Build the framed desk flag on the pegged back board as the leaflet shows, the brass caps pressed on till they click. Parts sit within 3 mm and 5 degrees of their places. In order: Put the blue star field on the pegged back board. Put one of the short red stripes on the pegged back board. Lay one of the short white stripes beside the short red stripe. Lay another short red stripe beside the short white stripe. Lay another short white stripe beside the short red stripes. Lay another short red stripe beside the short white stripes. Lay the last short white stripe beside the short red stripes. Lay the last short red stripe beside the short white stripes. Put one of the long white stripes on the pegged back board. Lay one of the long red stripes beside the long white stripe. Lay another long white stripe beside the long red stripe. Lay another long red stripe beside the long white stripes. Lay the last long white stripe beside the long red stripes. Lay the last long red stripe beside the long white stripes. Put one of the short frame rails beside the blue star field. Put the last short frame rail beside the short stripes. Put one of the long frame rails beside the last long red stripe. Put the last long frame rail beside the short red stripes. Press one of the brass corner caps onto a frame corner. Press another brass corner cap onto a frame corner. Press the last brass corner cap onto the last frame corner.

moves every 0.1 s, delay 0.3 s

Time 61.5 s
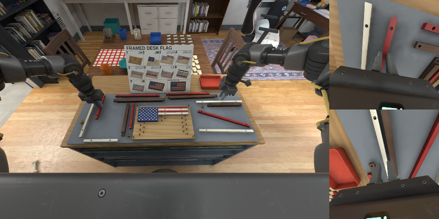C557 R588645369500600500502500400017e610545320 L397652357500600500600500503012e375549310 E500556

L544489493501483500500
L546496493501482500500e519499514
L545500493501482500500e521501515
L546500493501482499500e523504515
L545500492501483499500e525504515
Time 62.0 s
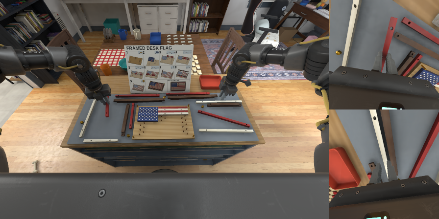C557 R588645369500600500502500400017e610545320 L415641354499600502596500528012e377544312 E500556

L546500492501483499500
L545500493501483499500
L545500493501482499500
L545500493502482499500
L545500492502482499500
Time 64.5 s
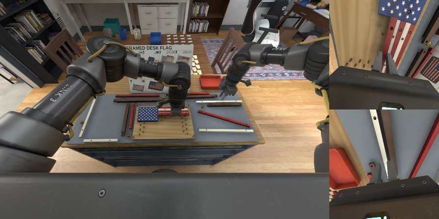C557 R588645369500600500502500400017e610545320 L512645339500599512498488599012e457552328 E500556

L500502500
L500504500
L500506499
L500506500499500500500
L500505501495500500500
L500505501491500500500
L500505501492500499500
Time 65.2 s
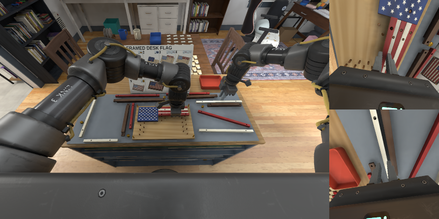C557 R588645369500600500502500400017e610545320 L512646339500599512498488599012e457553328 E500556

L500505501
hold
hold
hold
hold
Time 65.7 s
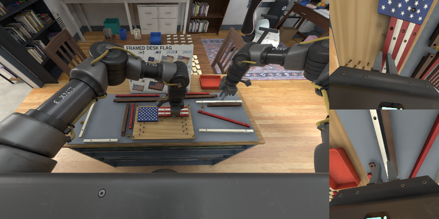C557 R588645369500600500502500400017e610545320 L512649339500600502498498600012e457556328 E500556

L500500500500500501510
L500500500500500501507
L500500500500500500500
hold
L498497499
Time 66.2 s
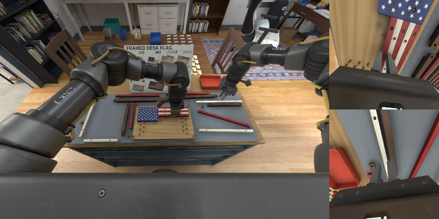C557 R588645369500600500502500400017e610545320 L512649339500600502498498600020e457556328 E500556

L494492498
L485490495e487485505
L472493490e475480506
L459497485e462487507
L451499483e453494506
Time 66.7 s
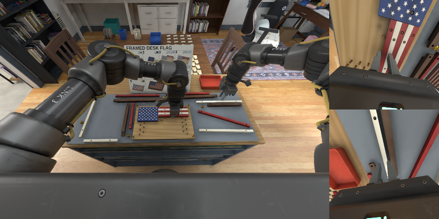C557 R588645369500600500502500400017e610545320 L510647339500600502498498600019e456555329 E500556

L447499482e449497504
L448499481499500500500e450498501
L448500481e449498499
L449501481e451497496
L448500481499500500500
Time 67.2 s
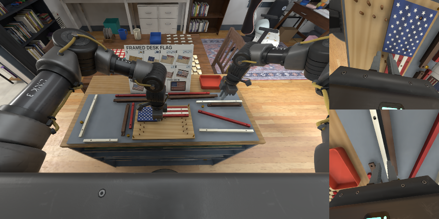C557 R588645369500600500502500400017e610545320 L488645331500600503498497600019e437549331 E500556

L448499481
L448499481
L448500482499500501500
L448500481
L449499481e450497476
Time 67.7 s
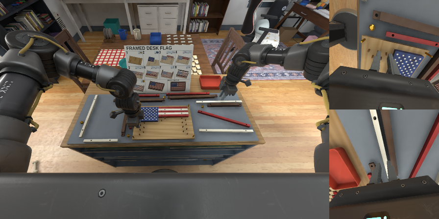C557 R588645369500600500502500400017e610545320 L461646321501600502498498600019e410549328 E500556

L449499482499500500500e449498471
L448500482e445504464
L450500482
L453499483
L459500485
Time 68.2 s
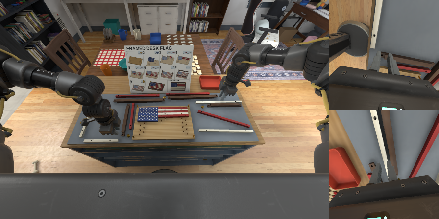C557 R588645369500600500502500400017e610545320 L433645311500600501498499600019e383548316 E500556

L468500488
L476500491
L484500494
L491500497
L496500499
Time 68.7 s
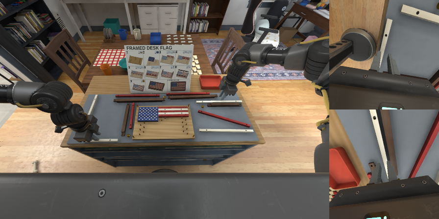C557 R588645369500600500502500400017e610545320 L412645304500600500498500600019e360549296 E500556

hold
hold
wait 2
L500505500
L501511500
L501514499
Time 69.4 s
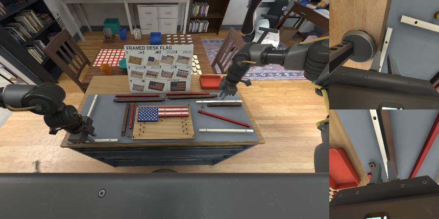C557 R588645369500600500502500400017e610545320 L409645302500600500498500600019e356550290 E500556

L500514500
L499513500
L500510499e504503503
L500506500e502501502
L500503501
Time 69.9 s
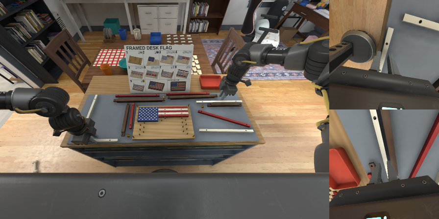C557 R588645369500600500502500400017e610545320 L409650302500600500498500600019e356553291 E500556

hold
hold
hold
L500500499500500500481
hold
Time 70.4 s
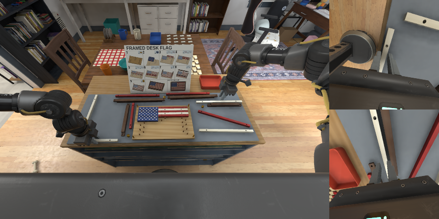C557 R588645369500600500502500400017e610545320 L409654302500600500498500600019e357555291 E500556

hold
hold
L501495500
L501487500
L507479502
L516473506
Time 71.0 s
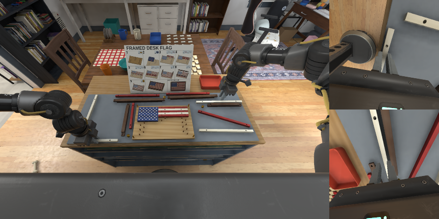C557 R588645369500600500502500400017e610545320 L409654302500600500498500600012e357555291 E500556

L530473510
L542480514
L549489517501500500500e549488547
L552495518
L553498517502500500500
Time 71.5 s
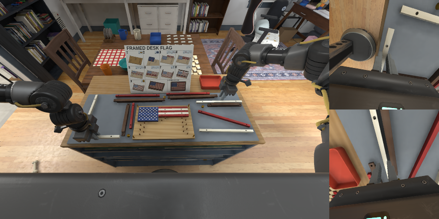C556 R588645369500600500502500400017e610545320 L416643305500600501498499600012e362548298 E500556

L553500517502500500500
L553500517503500500500
L552500517503500500500
L553500518503500499500e554499519
L553500518503500499500e554499515
